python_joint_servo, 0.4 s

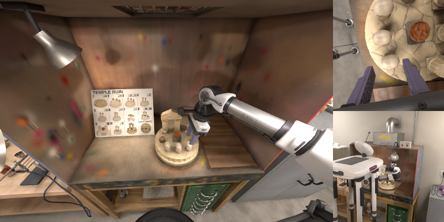R joints 89 108 -78 120 -58 86 118, 596 -128 1027, -1 20 -98, 100 9 0, 47. Torso joints 627. Base. Head -2 36. Camera 257 -3 1433, 80 -3 -59, -4 -100 0
arm.servo_j([1.557, 1.883, -1.358, 2.092, -1.020, 1.494, 2.053])
arm.gripper.move(0.047)
torso.move(0.627)
base.move(0.000, 0.000, 0.000)
head.move(-0.039, 0.636)

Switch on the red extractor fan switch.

arm.servo_j([1.551, 1.878, -1.331, 2.077, -1.009, 1.525, 2.058])
